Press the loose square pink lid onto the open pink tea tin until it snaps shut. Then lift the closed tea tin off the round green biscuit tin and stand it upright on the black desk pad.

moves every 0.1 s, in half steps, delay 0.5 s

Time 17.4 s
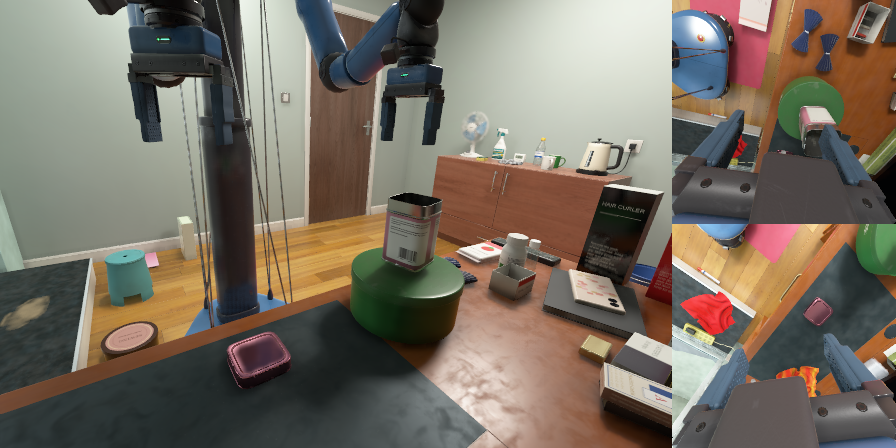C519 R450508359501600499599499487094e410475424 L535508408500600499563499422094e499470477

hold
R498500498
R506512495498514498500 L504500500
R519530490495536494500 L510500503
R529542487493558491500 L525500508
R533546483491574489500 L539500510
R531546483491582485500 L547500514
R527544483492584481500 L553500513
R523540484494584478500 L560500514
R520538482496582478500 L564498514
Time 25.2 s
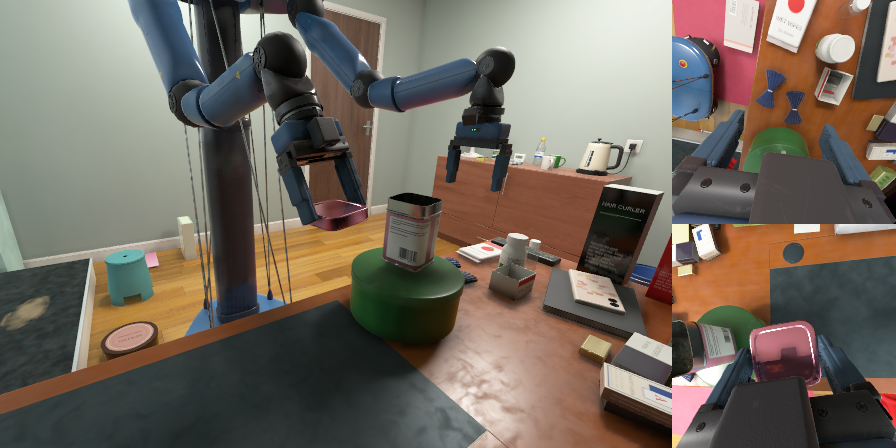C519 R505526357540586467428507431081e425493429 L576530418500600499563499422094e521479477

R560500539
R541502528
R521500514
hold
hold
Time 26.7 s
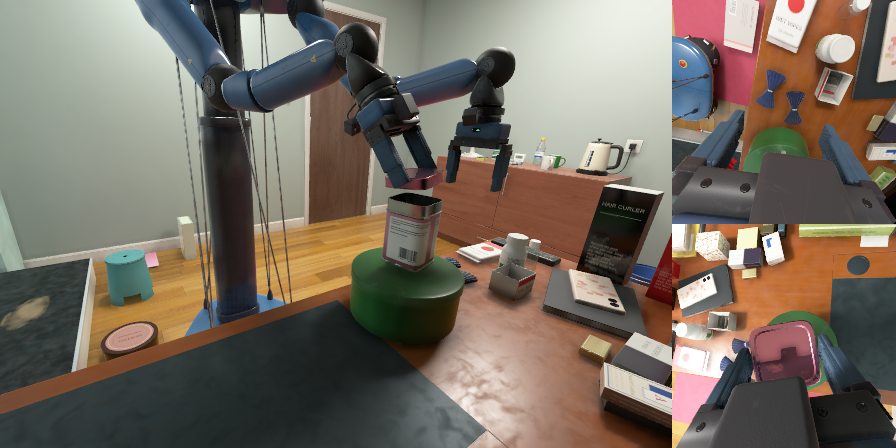C519 R534521376547583470433511426081e439485434 L576530418500600499563499422094e521479477

R508506501500500504500
R506508499499500510500
R502512500499500514500
R496516500500500518500
R496516500500500516500
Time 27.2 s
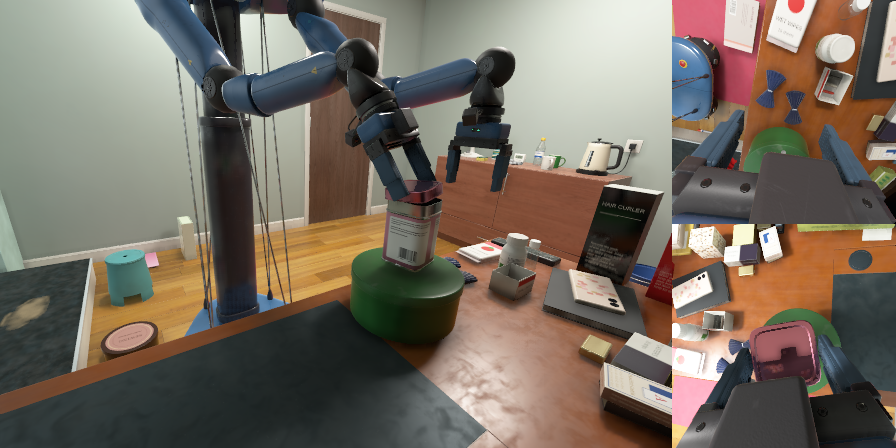C519 R535525376546583470433510427081e439485434 L576530418500600499563499422094e521479477

R498516500499500508500
R500516500
R500518500500500502500
R500522500
R498526500
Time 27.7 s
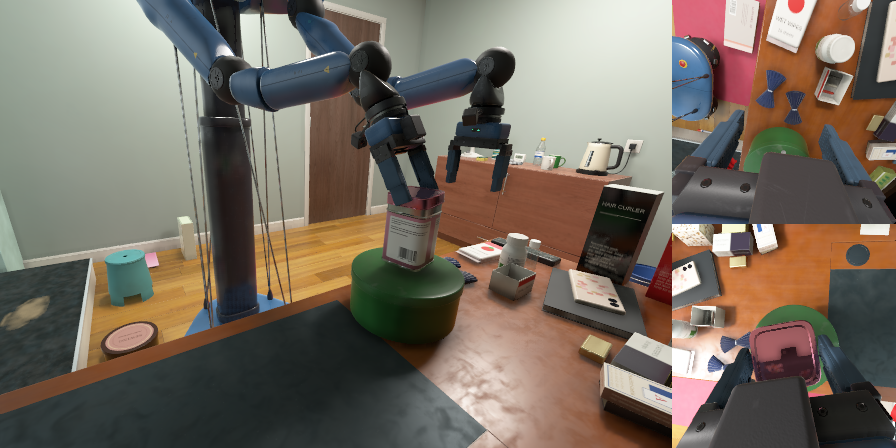C519 R535528376536588469432502426081e445479433 L576530418500600499563499422094e521479477

R498522500
R498518500
R498512500
R498502502
R498490502
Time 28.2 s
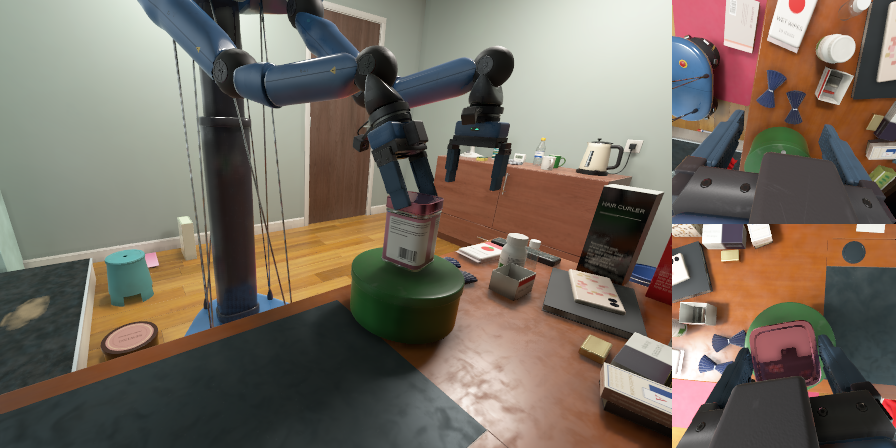C519 R535530376535588468432500426081e446478433 L575530419500600499563499422094e521479477

R498478500
R500466500
R500468502
R500478502
R500486500
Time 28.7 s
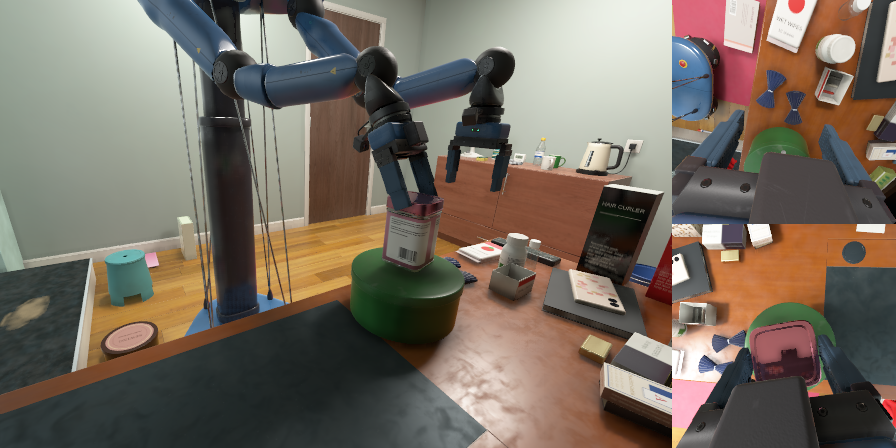C519 R535530376534589468432500426081e445479433 L576530418500600499563499422094e521479477

hold
hold
hold
hold
hold
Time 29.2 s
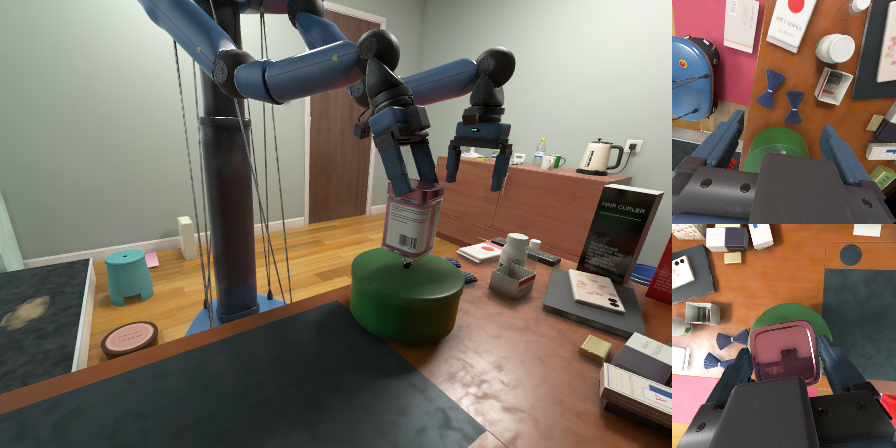C519 R535524376534589469432500426081e446478433 L576530418500600499563499422094e521479477

R483498488
R463496473
R442496459500502500500
R425494447500504500500
R416494442500504500500
R414494440500506500500
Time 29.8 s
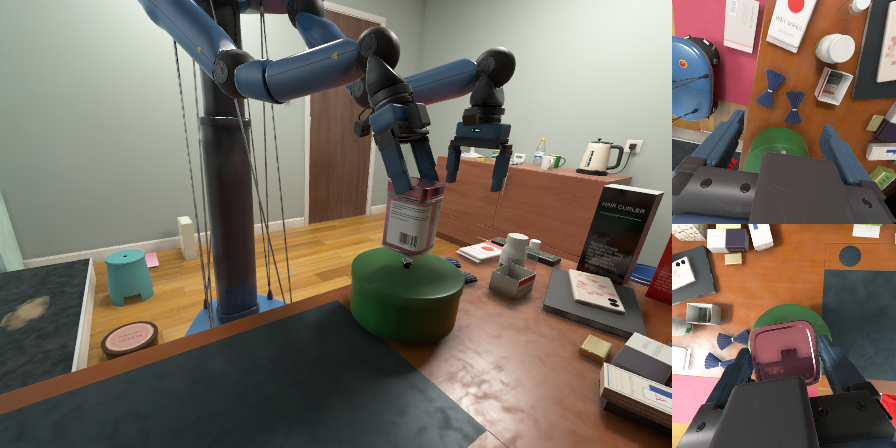C519 R535523376534589469432500426081e445479433 L576530418500600499563499422094e521479477

R416496442500506500500
R418498441500506500500
R420510443500506500500
R425520447500506500500
R433540454
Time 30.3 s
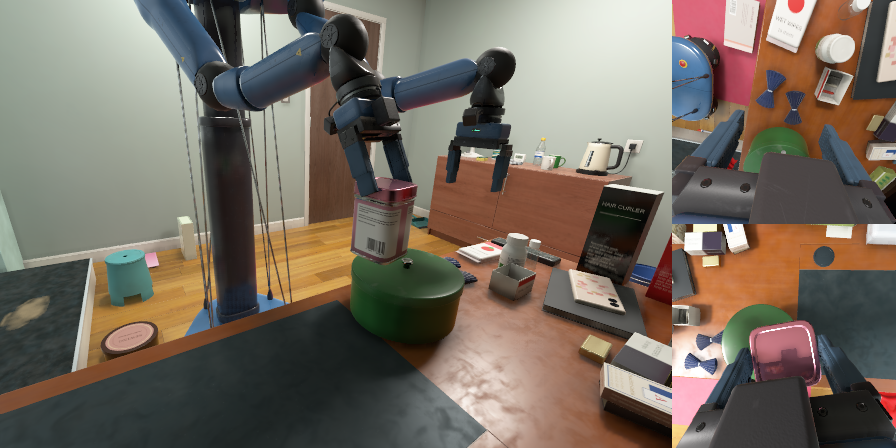C519 R516522362533589468430500428081e433487428 L576530418500600499563499422094e521479477

R448558465498504500500
R470572481
R487578493500504500500
R496578498
R500574502
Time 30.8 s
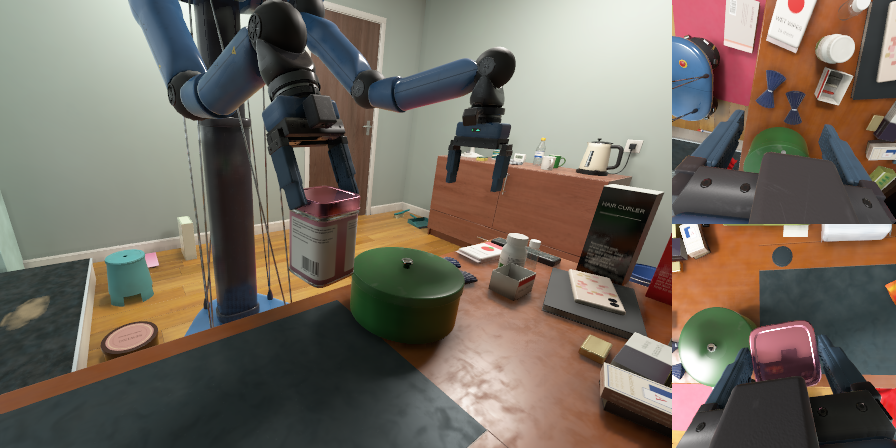C519 R494526347531589467427500432081e422491424 L576530418500600499563499422094e521479477

R502558502
R500538502
R500524502
R500518502
R500508502
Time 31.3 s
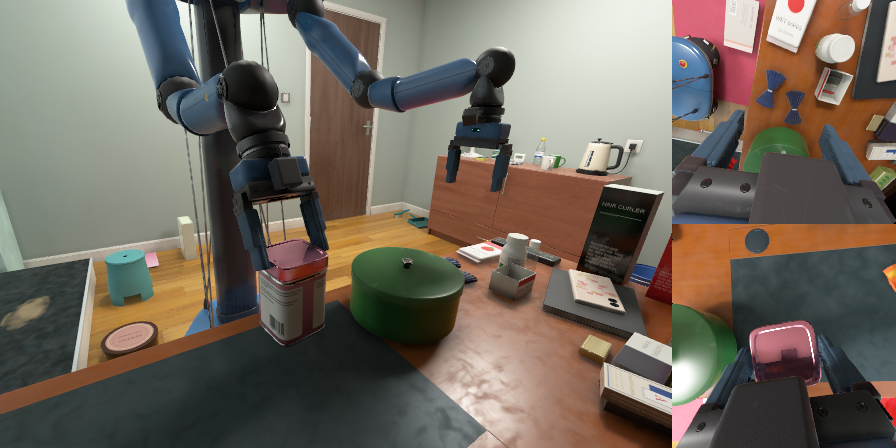C519 R488547342530589466425500434081e419493424 L576530418500600499563499422094e521479477

hold
hold
hold
R500500500500500500513
hold
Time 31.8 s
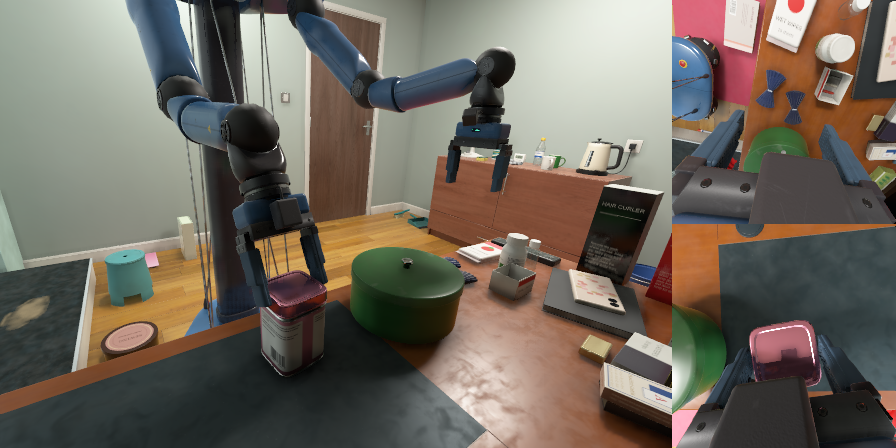C519 R488556343530589466425500434081e420493424 L576530418500600499563499422094e521479477

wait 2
R498494502
R493480509
R487464515
R482448520
R480440522
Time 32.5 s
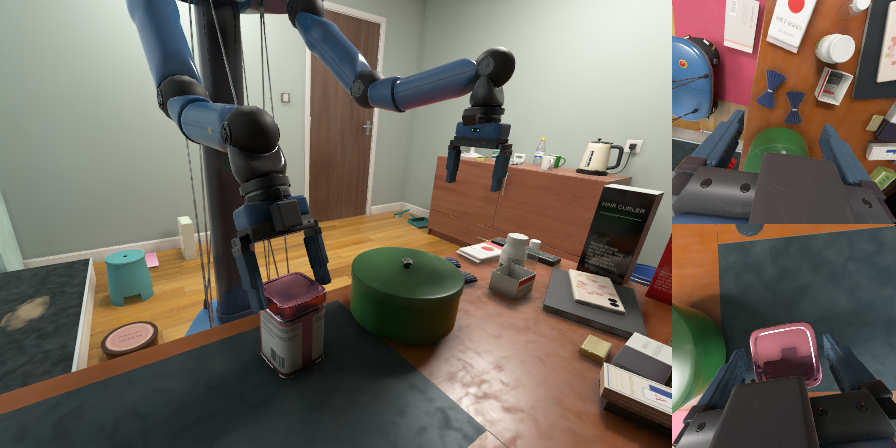C519 R488556343530589466425500434094e420493424 L576530418500600499563499422094e521479477

R480440522
R484450520
R487464513
R493480509
R498492502
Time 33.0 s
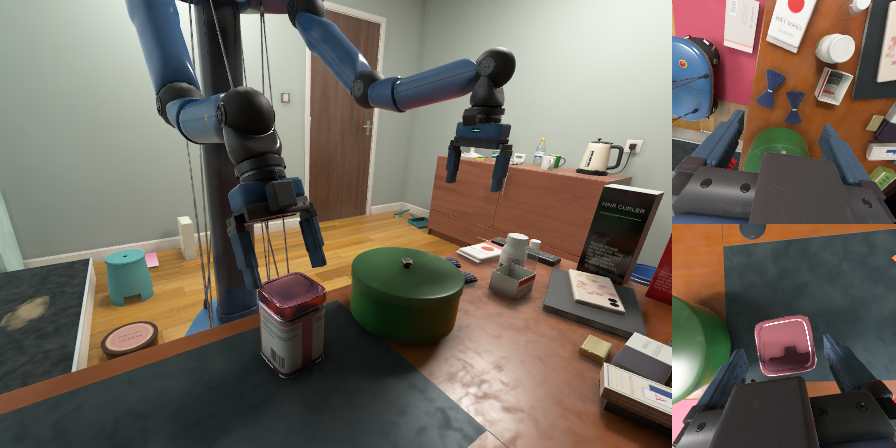C519 R485546346531589465425500434094e415497429 L576530418500600499563499422094e521479477

hold
R500500500
hold
hold
hold
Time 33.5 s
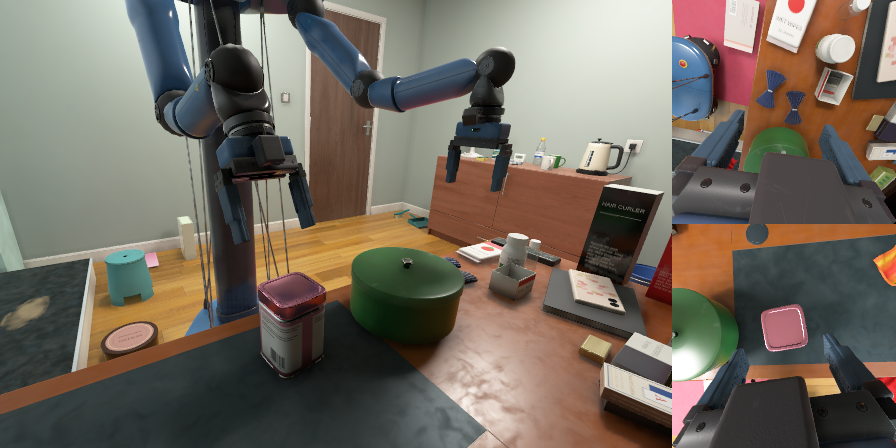C519 R481536350530589466425500434094e413499431 L576530418500600499563499422094e521479477

hold
hold
hold
hold
hold
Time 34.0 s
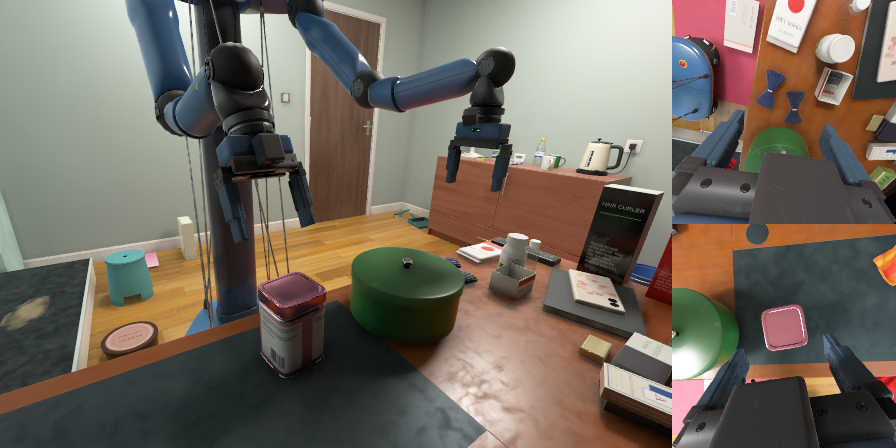C519 R481536350530589466425500434094e413499431 L576530418500600499563499422094e521479477

hold
hold
hold
hold
hold
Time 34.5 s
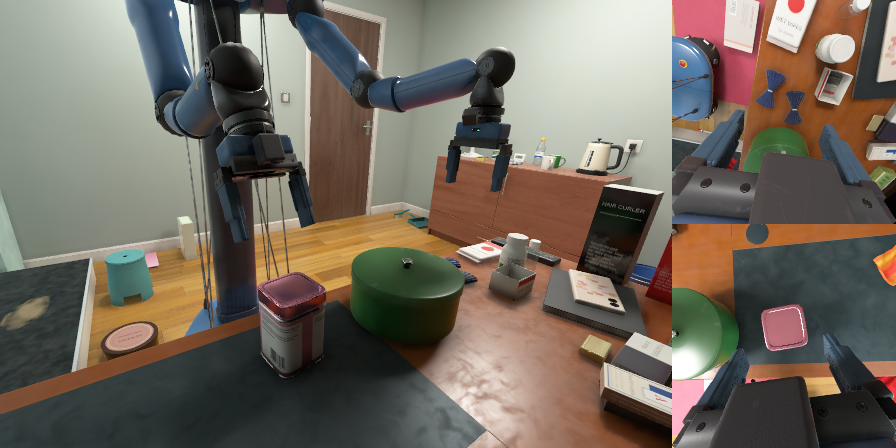C519 R481536350530589466425500434094e413499431 L576530418500600499563499422094e521479477

done
